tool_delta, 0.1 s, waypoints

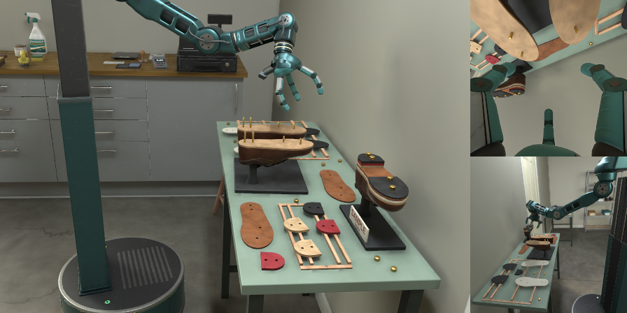R 229 369 1398, 47 87 -17, 75 -29 60, 119, tips 0 -69 153, 58 34 153, -58 34 153. Base. Camera 657, 1 39 92, 100 -3 0

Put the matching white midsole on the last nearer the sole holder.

R570531504503506472480t500508500i491495500m509495500
